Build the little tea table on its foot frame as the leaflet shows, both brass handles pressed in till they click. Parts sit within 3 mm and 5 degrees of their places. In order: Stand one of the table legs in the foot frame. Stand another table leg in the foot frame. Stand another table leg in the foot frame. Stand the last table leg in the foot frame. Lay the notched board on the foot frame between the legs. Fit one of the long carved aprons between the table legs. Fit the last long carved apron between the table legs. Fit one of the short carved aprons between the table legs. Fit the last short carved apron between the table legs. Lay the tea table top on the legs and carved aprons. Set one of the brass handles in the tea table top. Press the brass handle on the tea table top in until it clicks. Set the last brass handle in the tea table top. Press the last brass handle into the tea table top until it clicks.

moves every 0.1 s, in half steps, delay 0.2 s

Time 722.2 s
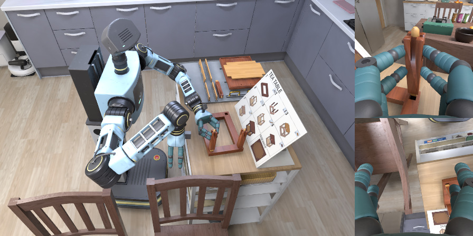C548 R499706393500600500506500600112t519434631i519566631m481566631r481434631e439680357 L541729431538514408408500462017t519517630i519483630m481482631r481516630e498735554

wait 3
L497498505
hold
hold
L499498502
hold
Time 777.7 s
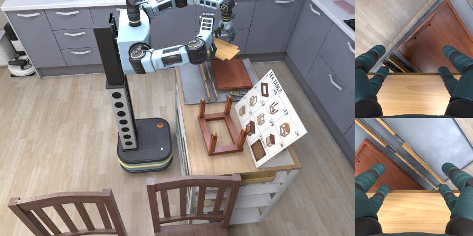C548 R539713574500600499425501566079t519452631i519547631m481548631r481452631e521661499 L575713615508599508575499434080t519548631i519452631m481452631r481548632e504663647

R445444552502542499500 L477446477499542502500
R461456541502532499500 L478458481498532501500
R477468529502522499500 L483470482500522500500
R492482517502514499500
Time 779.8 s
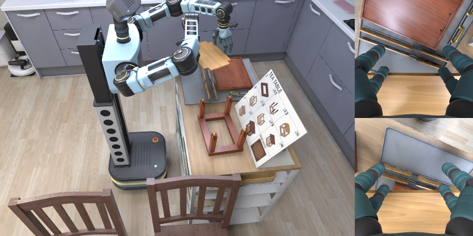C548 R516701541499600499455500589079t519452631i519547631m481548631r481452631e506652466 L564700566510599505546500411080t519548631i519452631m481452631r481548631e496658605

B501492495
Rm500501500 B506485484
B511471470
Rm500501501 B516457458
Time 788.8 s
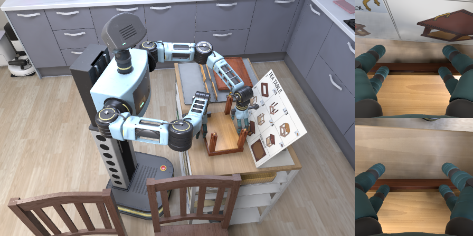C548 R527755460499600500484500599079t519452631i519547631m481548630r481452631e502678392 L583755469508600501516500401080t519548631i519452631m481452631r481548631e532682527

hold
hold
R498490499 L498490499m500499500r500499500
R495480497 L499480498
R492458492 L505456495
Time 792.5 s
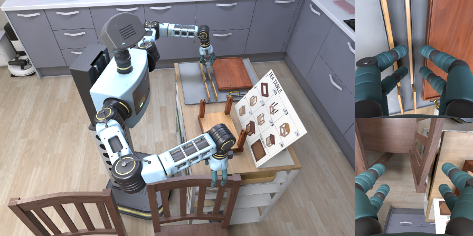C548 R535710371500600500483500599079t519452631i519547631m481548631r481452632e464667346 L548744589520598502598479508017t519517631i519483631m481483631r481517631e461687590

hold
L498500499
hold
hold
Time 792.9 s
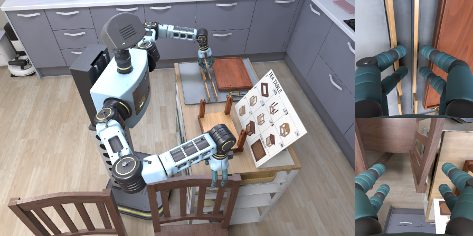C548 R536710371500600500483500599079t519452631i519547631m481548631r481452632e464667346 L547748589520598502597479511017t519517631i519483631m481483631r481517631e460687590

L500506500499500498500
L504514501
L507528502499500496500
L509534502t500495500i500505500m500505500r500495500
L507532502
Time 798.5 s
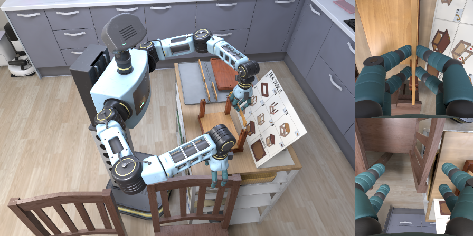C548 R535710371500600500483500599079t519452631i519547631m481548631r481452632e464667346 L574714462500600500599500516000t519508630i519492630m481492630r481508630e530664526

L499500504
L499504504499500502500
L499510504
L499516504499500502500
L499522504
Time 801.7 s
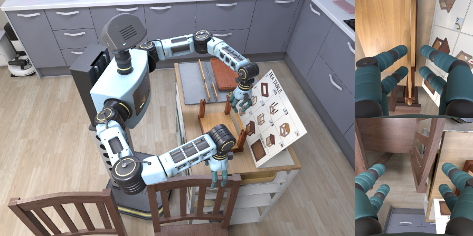C548 R535710371500600500483500599079t519452631i519547631m481548631r481452632e464667346 L576719469499600499599501516017t519517631i519483631m481483631r481517631e530667531

L532430638501502502500
L515446643
L498460649502502501500e464492584
L481478654e451498598
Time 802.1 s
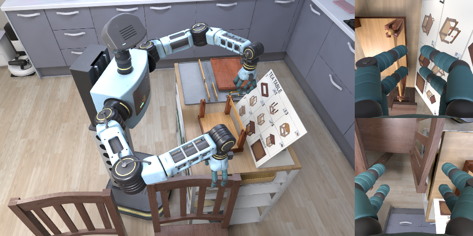C548 R535710371500600500483500599079t519452631i519547631m481548631r481452632e464667346 L583706489499600498599502515017t519517631i519483631m481483631r481517631e527663541

L467490658502502499500
L459498660
L456500661
L455500659502502501500
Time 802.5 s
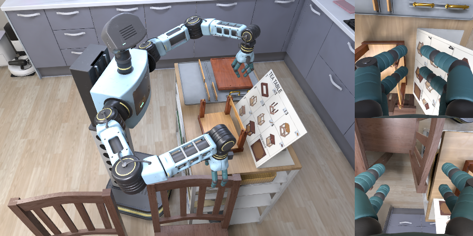C548 R535710371500600500483500599079t519452631i519547631m481548631r481452632e464667346 L581701514499600498599502514017t519517631i519483631m481483631r481517631e520662557

L455502659
L454504655
L451510652502502501500
L446528638
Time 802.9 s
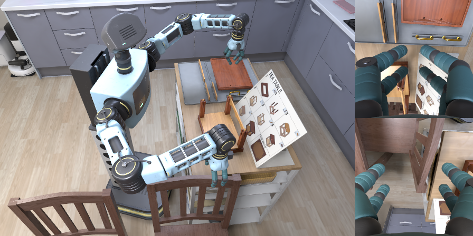C548 R535710371500600500483500599079t519452631i519547631m481548631r481452632e464667346 L574701541499600499599502513017t519517631i519483631m481483631r481517631e508667573

L440550624
L430578603502502501500
L424598586
L420612575500502500500
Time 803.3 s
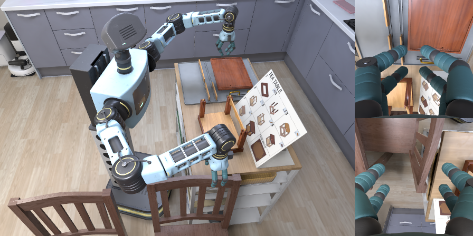C548 R535710371500600500483500599079t519452631i519547631m481548631r481452632e464667346 L566705565498600499599502512017t519517631i519483631m481483631r481517631e495672582

L419618569500502500500
L420620565e410538518
L423618562e418536511
L435606550e433532505
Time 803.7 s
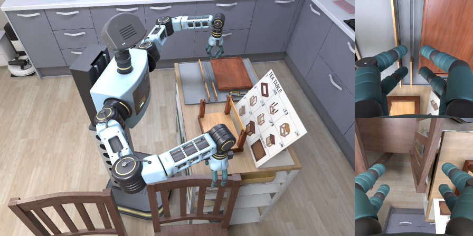C548 R535710371500600500483500599079t519452631i519547631m481548631r481452632e464667346 L553723579498600499599502511017t519517631i519483631m481483631r481517631e479680589

L450590538
L468564521500502500500
L482542511
L492520502
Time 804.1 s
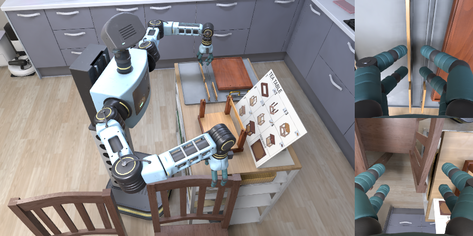C548 R535710371500600500483500599079t519452631i519547631m481548631r481452632e464667346 L543740587498600499599502511017t519517631i519483631m481483631r481517631e467685590

hold
hold
hold
hold
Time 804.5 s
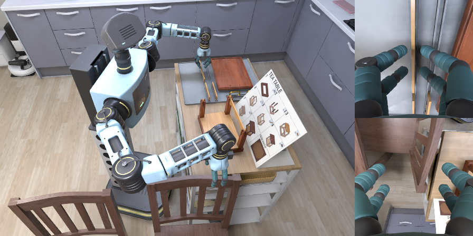C548 R536710371500600500483500599079t519452631i519547631m481548631r481452632e464667346 L540748589498600499599502510017t519517631i519483631m481483631r481517631e465686590

hold
L498498499
L497498497
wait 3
L498506499
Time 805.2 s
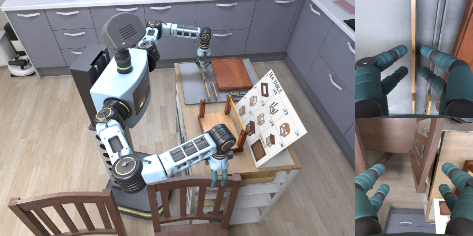C548 R536710371500600500483500599079t519452631i519547631m481548631r481452632e464667346 L540748589498600499599502510017t519517631i519483631m481483631r481517631e465686590

L498516499502498499500
L498530499
L496536499t500496500i500505500m500505500r500496500
L498532499
L498524499t500496500r500496500
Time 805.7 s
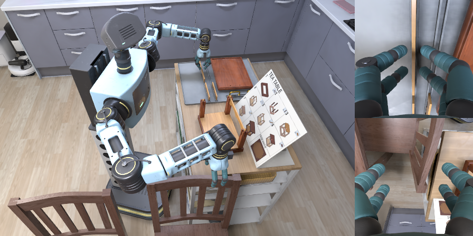C548 R536710371500600500483500599079t519452631i519547631m481548631r481452632e464667346 L540750589498600500599502511017t519517631i519483631m481483631r481517631e465686590

Lt500496500i500505500m500505500r500496500
Lt500496500i500505500m500505500r500496500
L498500499t500496500i500505500m500505500r500496500
Lt500495500i500505500m500505500r500496500
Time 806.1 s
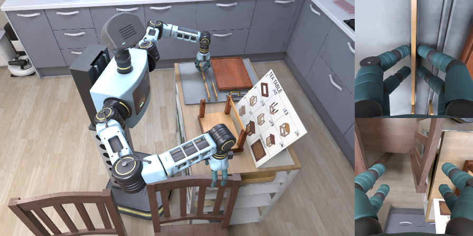C548 R536710371500600500483500599079t519452631i519547631m481548631r481452632e464667346 L540755589498600500599502511008t519512631i519488631m481488631r481512631e466685590

Lt500497499i500506498m500506498r500495498
Lt500489495i500517491m500517491r500484492
L498496501t500483490i500527483m500527483r500474484
L498490501t500481488i500530480m500530480r500471481
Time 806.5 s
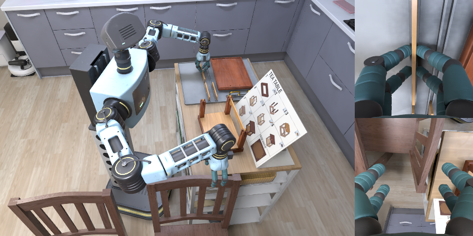C548 R535710371500600500483500599079t519452631i519547631m481548631r481452632e464667346 L540755589498600500599502511002t519509631i519491632m481491632r481510631e466685590

L497474497500504500500t500481489i500529481m500529481r500472482
L497456490500512500500
L498438478500526500500t500482490
L497422464500546500500e494506500
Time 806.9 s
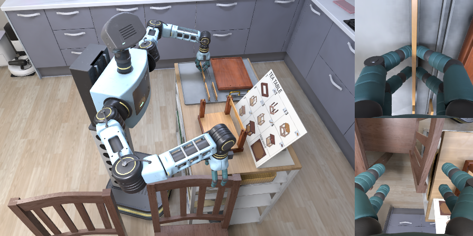C548 R536710371500600500483500599079t519452631i519547631m481548631r481452632e464667346 L540753589498600500600502510000t519508630i519493631m481493631r481508630e465685590

L496410447498566501500
L497402435498582499500
L497400426498592501500
L496398422498598501500
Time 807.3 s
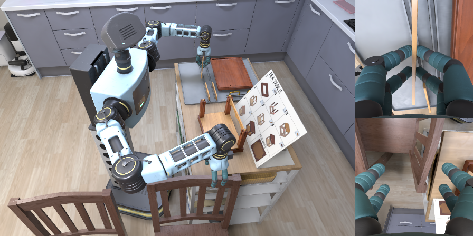C548 R536710371500600500483500599079t519452631i519547631m481548631r481452632e464667346 L540740583498600500598502482000t519508630i519493631m481493631r481508630e464686590

L496400422498600501500
L497400420498600501500
L496410416498600501500e547486496
L496424408498600501500e554482494
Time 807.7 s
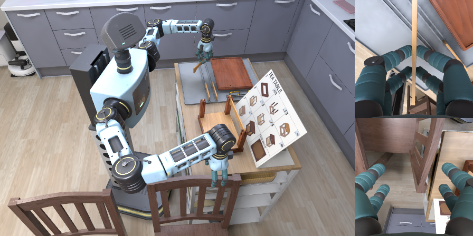C548 R536710371500600500483500599079t519452631i519547631m481548631r481452632e464667346 L540723570499600500574501433000t519508630i519493631m481493631r481508630e467684590

L496444398498600501500e556480491
L495464388498600501500e559476489
L495482379498600501500
L496492375498600501500
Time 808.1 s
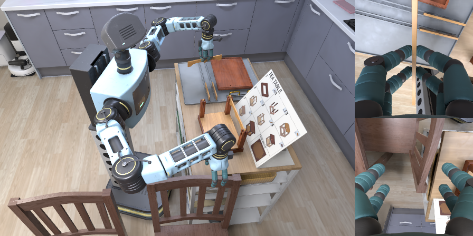C548 R536710371500600500483500599079t519452631i519547631m481548631r481452632e464667346 L540711555499600501525501403000t519508630i519493631m481493631r481508630e475681590

L495498373498602501500
L495500371496600501500
L495500371496600501500
L495500371496600501500e584460451
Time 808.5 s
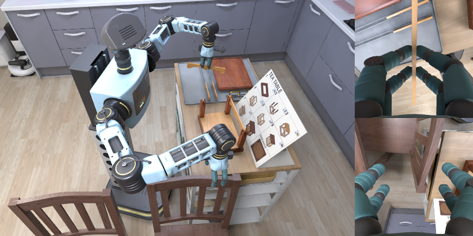C548 R536710371500600500483500599079t519452631i519547631m481548631r481452632e464667346 L539710534500600502468501405000t519508630i519493631m481493631r481508630e486676587

L495500371498596501500e586458442
L495500371498590499500e585458432
L495500371498580499500e585462422
L495500371498570501500
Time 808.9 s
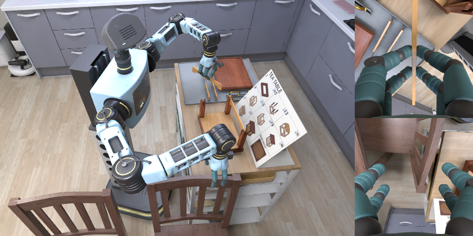C548 R536710371500600500483500599079t519452631i519547631m481548631r481452632e464667346 L539710513500600501422501437000t519508630i519493631m481493631r481508630e500670579

L495500371498558501500
L495500371496546501500
L495500371496532501500
L495500371e556480390
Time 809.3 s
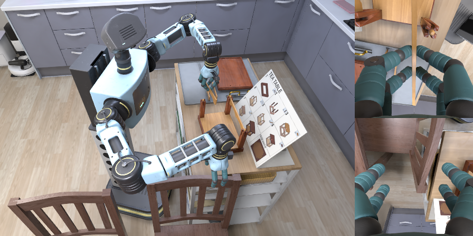C548 R536710371500600500483500599079t519452631i519547631m481548631r481452632e464667346 L539710492500600502404500472000t519508630i519493631m481493631r481508630e514664565

L494502375498508499500e547480386
L496506381e537484389
L496512398e526490404
L496518421e519500425
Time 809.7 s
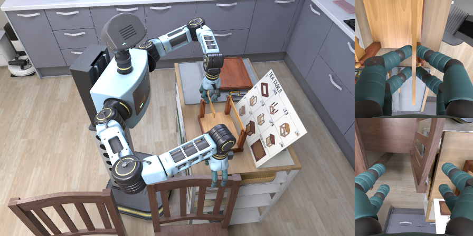C548 R536710371500600500483500599079t519452631i519547631m481548631r481452632e464667346 L539710470500600501401500483000t519508630i519493631m481493631r481508630e524661547

L496522447
L497522472
L499516490
hold
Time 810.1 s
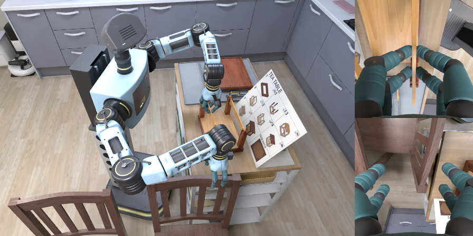C548 R535710371500600500483500599079t519452631i519547631m481548631r481452632e464667346 L538713457500600501401500483000t519508630i519493631m481493631r481508630e528660534

L499502502
hold
Lt500483491m500529480
hold
hold
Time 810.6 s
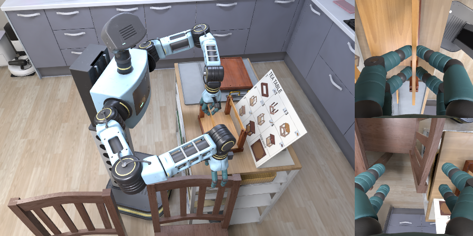C548 R535710371500600500483500599079t519452631i519547631m481548631r481452632e464667346 L538714457500600500401500483000t519508630i519493631m481493631r481508630e529661533

hold
L499500502
L499500504
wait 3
L497500503
L497502503
L495506503501502498500
L495510503
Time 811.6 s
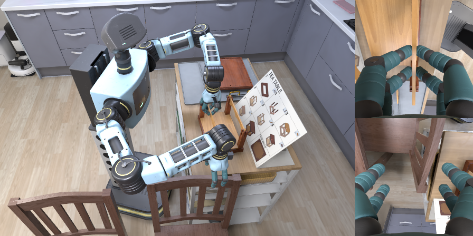C548 R535710371500600500483500599079t519452631i519547631m481548631r481452632e464667346 L538715457500600500401500483000t519508630i519493631m481493631r481508630e529661533

L495518503
L497524503
L499530502
L499534502
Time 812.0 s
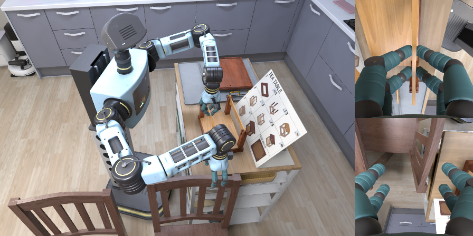C548 R535710371500600500483500599079t519452631i519547631m481548631r481452632e464667346 L538716457501600501401501484000t519508630i519493631m481493631r481508630e529661533

L499538502
L499540502
L499534502
L499526502
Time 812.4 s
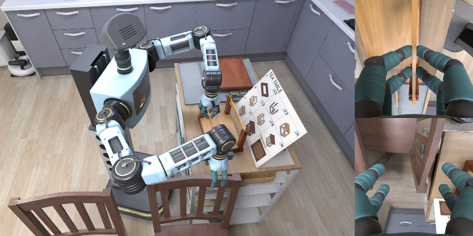C548 R535710371500600500483500599079t519452631i519547631m481548631r481452632e464667346 L538722457501600501401501484000t519508630i519493631m481493630r481508630e529664533

hold
hold
hold
Lt500491496i500516492m500516492r500485493
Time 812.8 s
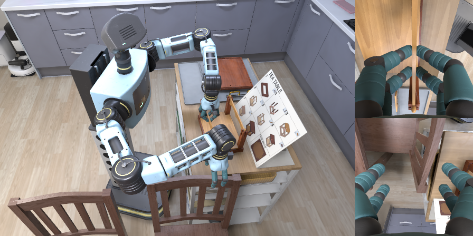C548 R535710371500600500483500599079t519452631i519547631m481548631r481452632e464667346 L538727457501600501401501484000t519508630i519493631m481493630r481508630e530666533

Lt500501500i500501500m500501500r500501500
Lt500502500i500498500m500498500r500502500
Lt500504500i500496500m500496500r500504500
Lt500504500i500495500m500496500r500504500
hold
Li500496500m500496500
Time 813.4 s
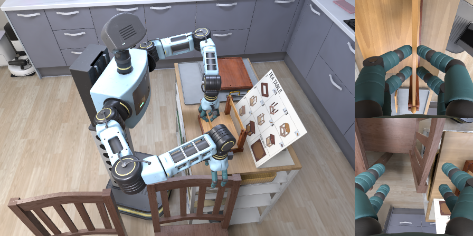C548 R535710371500600500483500599079t519452631i519547631m481548631r481452632e464667346 L538727457501600501401501484005t519511630i519490631m481490631r481511631e530666533

Lt500501500i500497500m500496500r500502500
L499496502t500501500
L499492502t500501501
L500482506t500501501i500499500
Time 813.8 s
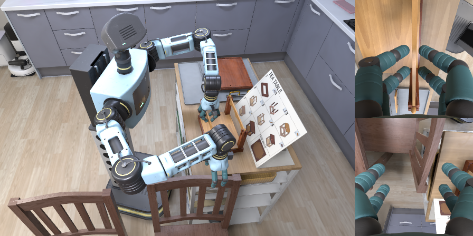C548 R535710371500600500483500599079t519452631i519547631m481548631r481452632e464667346 L538727457501600501401501484012t519514630i519486631m481486631r481515631e530666533

L500468515
L505452536t500502500i500498500m500499500r500501500
L512434563500502500500i500499500
L521426594t500501500i500499500m500499500r500501500
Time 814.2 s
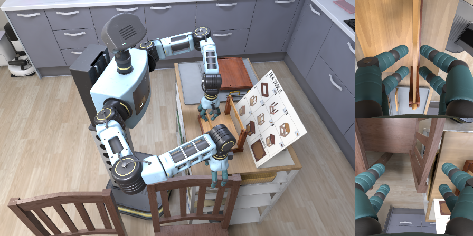C548 R535710371500600500483500599079t519452631i519547631m481548631r481452632e464667346 L538725458501600501401501484015t519516631i519484631m481484631r481516631e530665534

L527430625e459484604
L531444647500502500500e446496618
L535464663e437510620
L536482668501504502500e429524616
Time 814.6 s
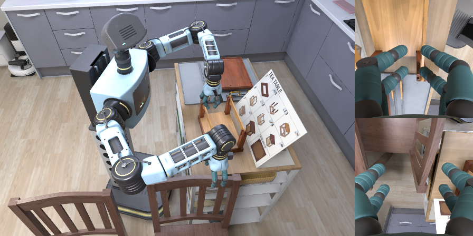C548 R535710371500600500483500599079t519452631i519547631m481548631r481452632e464667346 L541714471502600500401502485017t519517631i519483631m481483631r481516631e525662546

L537494672
L536508668502504501500
L534526659
L531556643
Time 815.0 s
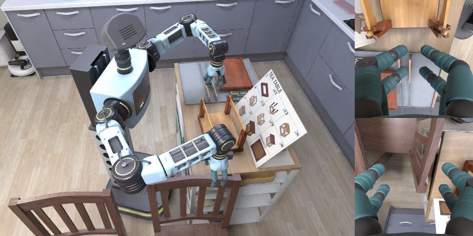C548 R535710371500600500483500599079t519452631i519547631m481548631r481452632e464667346 L547709498501600499401501486018t519517631i519483631m481483631r481517631e514665567

L526588623502502501500
L522616606
L518636590502504499500
L514636577
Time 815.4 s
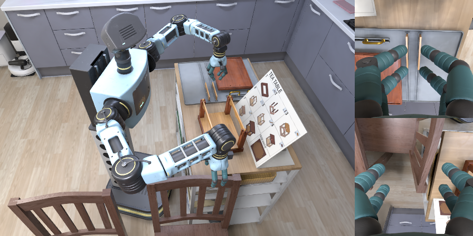C548 R535710371500600500483500599079t519452631i519547631m481548631r481452632e464667346 L552714520501600499401501488018t519517631i519483631m481483631r481517631e501672579

L511624559
L507598542502502499500
L502568524
L499538513
